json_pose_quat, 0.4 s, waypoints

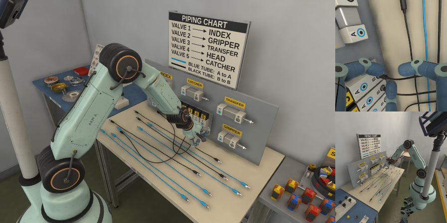R 582 -113 105, 60 -9 -79, -55 67 -50, 24, tips 0 -20 133, 18 10 133, -17 10 133. Base. Camera -125 -561 799, 61 58 -55, 69 -72 0
{"arm": {"position": [0.582, -0.113, 0.105], "rotation": [0.275, -0.369, 0.872, -0.169], "gripper": 0.024, "thumb": [0.000, -0.020, 0.133], "index": [0.018, 0.010, 0.133], "middle": [-0.017, 0.010, 0.133]}, "base": [0.000, 0.000, 0.000]}

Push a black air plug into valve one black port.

{"arm": {"position": [0.593, -0.153, 0.098], "rotation": [0.135, -0.209, 0.950, -0.190], "gripper": 0.025, "index": [0.018, 0.010, 0.132]}}
